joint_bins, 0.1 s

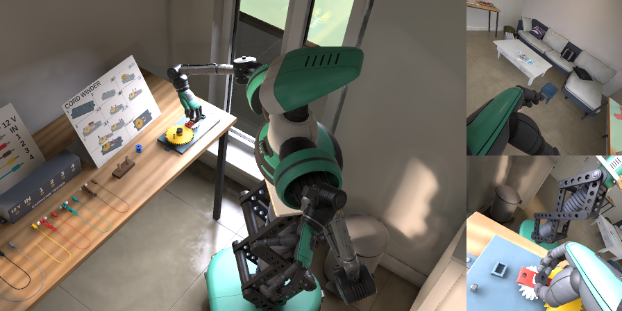R joints 4 65 -10 56 90 -103 -154, 245 -577 66, 2 0 -100, -56 83 -1, 19, tips 15 30 124, 24 62 125, 6 64 125, -10 40 64, -21 39 58. L joints -27 54 102 144 66 -115 107, 222 502 569, 85 -1 -53, 8 -98 15, 96, tips 15 12 123, 21 -106 124, 4 -106 125, -13 -107 122, -28 -104 102. Torso joints 341. Base. Camera 497 1119 1613, -18 -67 -72, -98 18 8

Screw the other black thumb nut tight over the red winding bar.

121 128 136 128 135 133 141 9 128 129 127 128 128 128 128 127 128 128 128 127 128 128 127 128 128 128 128 128 128 128 255 128 128 128 128 128 128 128 128 128 128 128 128 128 128 128 128 128 128 128
